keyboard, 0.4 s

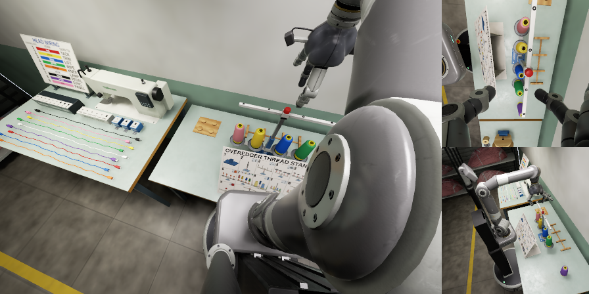R 256 304 389, 3 100 5, 30 -5 95, 69, tips 0 -47 176, 30 122 159, 0 45 178, -30 122 159. Base. Camera 1568, 0 86 51, 100 0 0

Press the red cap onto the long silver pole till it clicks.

esc
